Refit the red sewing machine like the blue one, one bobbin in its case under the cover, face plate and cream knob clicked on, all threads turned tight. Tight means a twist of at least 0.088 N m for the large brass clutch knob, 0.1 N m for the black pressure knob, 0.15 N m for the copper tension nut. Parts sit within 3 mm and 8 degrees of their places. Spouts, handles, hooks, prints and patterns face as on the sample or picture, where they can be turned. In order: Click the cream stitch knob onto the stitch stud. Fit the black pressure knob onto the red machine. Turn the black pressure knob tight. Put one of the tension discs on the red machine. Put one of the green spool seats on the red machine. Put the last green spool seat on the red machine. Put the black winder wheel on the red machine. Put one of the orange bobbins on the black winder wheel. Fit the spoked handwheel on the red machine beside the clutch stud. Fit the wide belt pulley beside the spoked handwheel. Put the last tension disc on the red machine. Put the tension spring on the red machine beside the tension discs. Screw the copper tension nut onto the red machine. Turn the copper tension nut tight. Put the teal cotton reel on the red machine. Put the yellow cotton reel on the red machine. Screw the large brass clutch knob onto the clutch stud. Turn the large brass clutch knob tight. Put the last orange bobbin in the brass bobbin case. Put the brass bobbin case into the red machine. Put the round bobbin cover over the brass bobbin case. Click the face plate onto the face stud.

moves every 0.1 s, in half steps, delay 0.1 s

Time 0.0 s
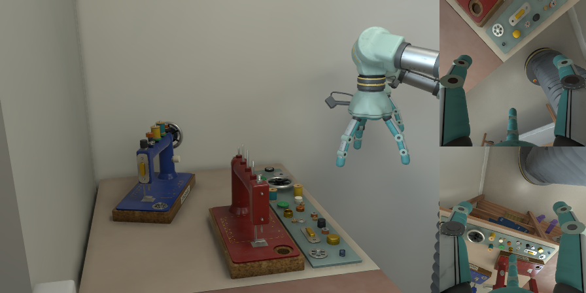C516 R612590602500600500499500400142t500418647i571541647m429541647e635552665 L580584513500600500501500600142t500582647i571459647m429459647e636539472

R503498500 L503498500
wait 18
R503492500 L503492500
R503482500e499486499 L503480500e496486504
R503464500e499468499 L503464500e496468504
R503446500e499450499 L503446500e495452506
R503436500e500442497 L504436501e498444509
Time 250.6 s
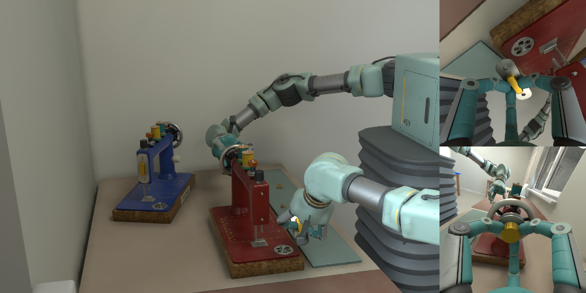C516 R506606584515500401404524486026t500476632i517509632m485512632e558569651 L541624506491572569401500487010t500518632i508492630m493492630e592581415

L439462466578498512500
L437462480578498512500
L440462491576498512500
L445466498571498511500
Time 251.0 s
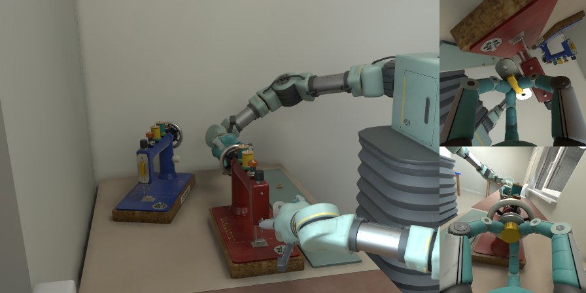C516 R506606584515500401404524486026t500475632i517509632m485512632e558569651 L529617501486531594401500485010t500518632i508492630m493492630e602591414

L458472513554500509500
L473482527534500507500
L488488527516500504500
hold
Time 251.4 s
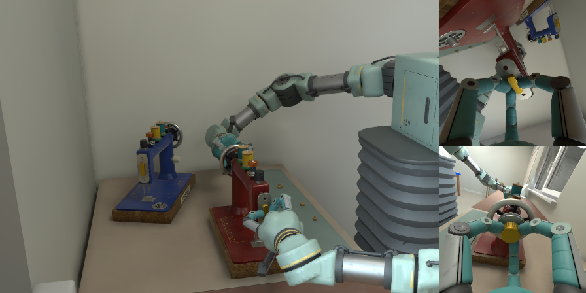C516 R506606584515500401404524485026t500475632i517509632m485512632e558569651 L521612503485501599401500485010t500518632i508492630m493492630e599604424

hold
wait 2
L503496503
L502496507
L502494510
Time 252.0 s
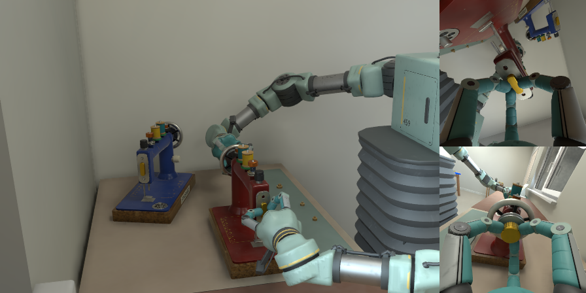C516 R506606584515500401404524486026t500475632i517509632m485512632e558569651 L521612504484500599401500484010t500518632i508492630m493492630e598605425

L500496511
L502496510
L502496510
L502496510
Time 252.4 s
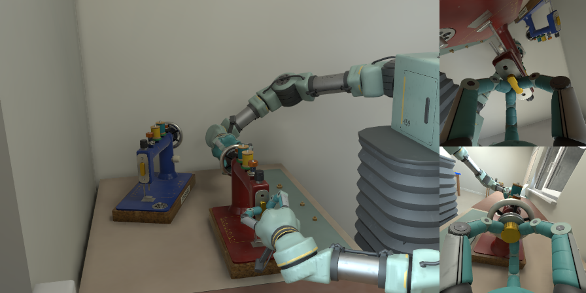C516 R506606584515500401404524486026t500475632i517509632m485512632e558569651 L521612506485500599401500485010t500518632i508492630m493492630e597606426

L501496514
hold
L502496507
R504496498500500500500 L503496500
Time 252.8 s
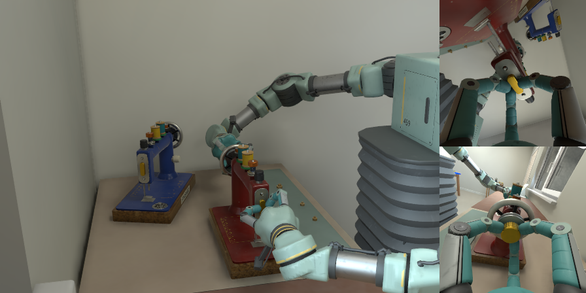C516 R506606584515500401404524486026t500475632i517509632m485512632e558569651 L521612508485499599401500485010t500518632i508492629m493492630e597606427

hold
Ri487486489m506481490
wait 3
R504496496 L502498504
R505496491t501524483i482484483m512479484 L502498510t500483488i486512486m514512486
R507496490i480484482m513478483 L501498514t500480485i483513482m517513482
R507496487t501521486 L501498517t500479485i482514481m519514481
R506496481t501521486 L501498520t500479486i483515483m517515482
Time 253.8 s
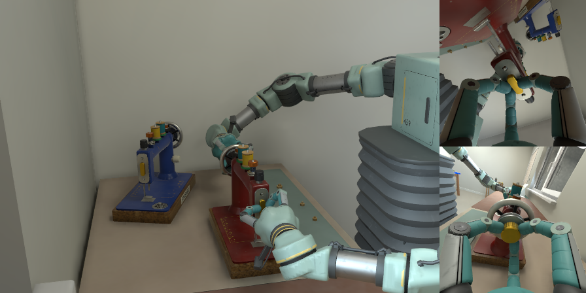C516 R506606584514500401404524486026t500476632i517509632m485512632e558569651 L520612508484500599401500484009t500517632i506491629m494491629e596606427

R508496480 L501498523
hold
R508496480t500521488i477487479m523484478
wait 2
R506496484 L501498517
R505496488 L502498513
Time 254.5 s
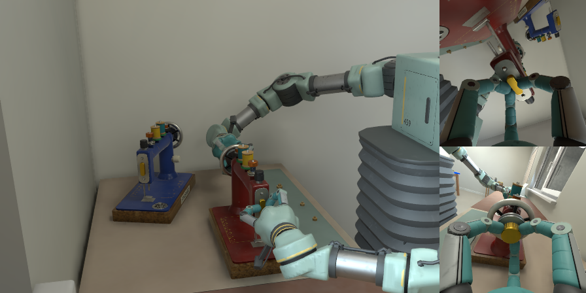C516 R506606584514500401404525486026t500476631i517510631m485513632e558569651 L520611508484500599401500484009t500517632i506491628m494491629e597606427

R504496493 L502498507
R503496497 L504498501
R503496500 L506498497i483515482
R502496504 L505498494
L504498493t500479484m518515480
hold
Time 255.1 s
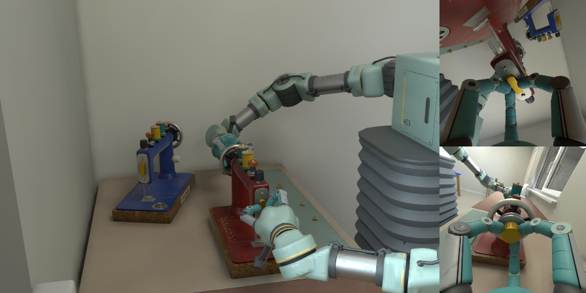C516 R506607584515500401404525485026t500476632i517509632m485513632e558570651 L520611508485499599401500485009t500517633i506492630m494492630e596606427

R502496504
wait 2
R503496503499500507500t500511494i487492491m513490490 L504498498t500488493i490508491m510508491
R503496500499500513500t500500499i499500500m501500500 L503500500499500499500t500500499i499500500m501500500
Rt500498500i501501500m499501500 Lt500502500i501499500m499499500
R503496500t500499500i501500500 Lt500501500i501500500m499500500
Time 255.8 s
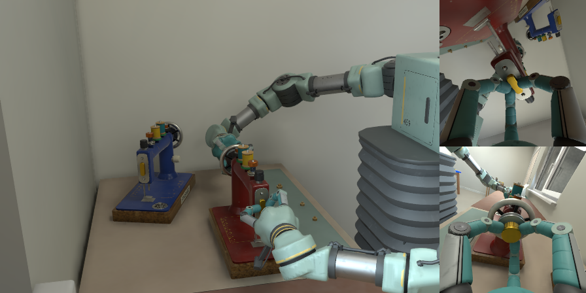C516 R506607584515500401404522485026t500476632i517510632m486513633e558570651 L520611508485500599401500485009t500517633i506491630m494491630e596606427

R502496510t500499500i501500500m498501500 L505498491t500501500i502499500m499499500
R501494523t500498500i502501500m497501500 L509496478t500502500i502499500m498499500
R500488544t500491502i512506502m488505502 L515490457t500511500i512495501m488495501
R503482562t500488507i516509509m483507509 L522482441500500503500t500516502i520492505m480491505
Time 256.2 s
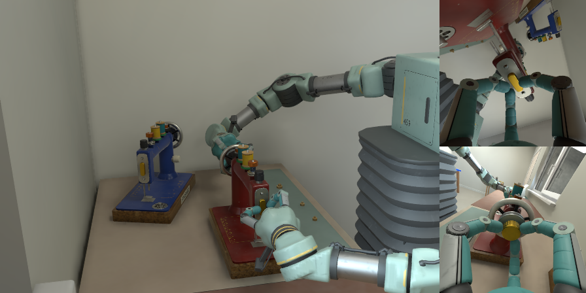C516 R506606587515500401403519485032t500473632i519511633m483514633e558570651 L521612506485500599401501485014t500520633i509490630m492490631e597605426

R509472573t500489508m485505508 L530470432t500513502i519493505m481493504
R513464574t500494506i507504506 L535464432t500506502
R515462560t500498503m496500502 L534464445500500500500i506498501
R515468543t500498502 L528470461m497499500
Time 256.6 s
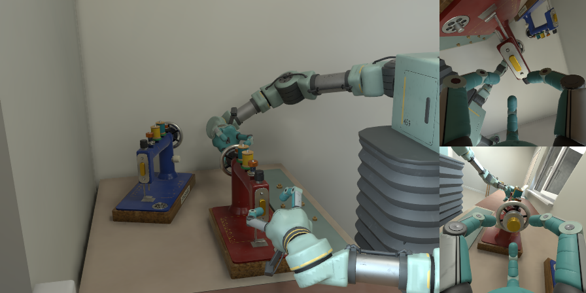C516 R507602599515500401403519485062t500460641i534519641m467520641e561569654 L526607494485500599401499485050t500535636i528483635m472483635e602602420

R511480524t500500501 L518482481m498500501
L508490491
Rt500501499
hold
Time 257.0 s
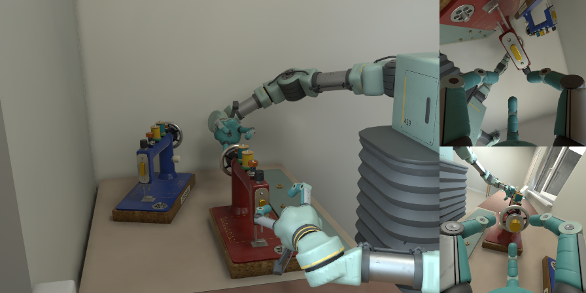C516 R509599604515500401403519485063t500460642i534519642m466520642e563567657 L528604490485500599401500485053t500534636i529483635m470483636e606599416

hold
hold
hold
hold
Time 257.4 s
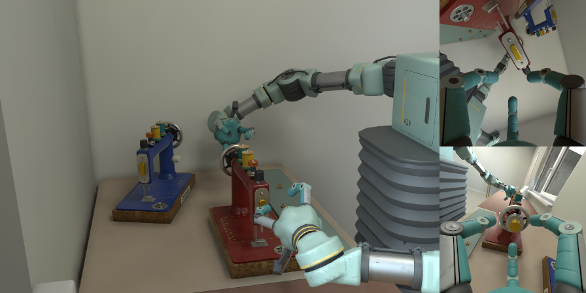C516 R509599603515500401403519485063t500461641i534519642m466520642e563567657 L528604490485500599401500485053t500534636i529483635m470483636e606599416

hold
hold
hold
hold
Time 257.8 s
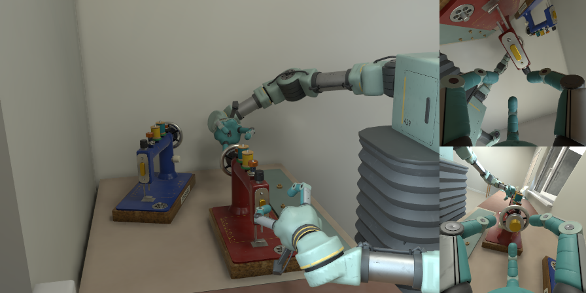C516 R509599604515500401403519485063t500461641i534519642m466520642e563567657 L528604490485500599401500485053t500534636i529483635m470483636e606599416

done
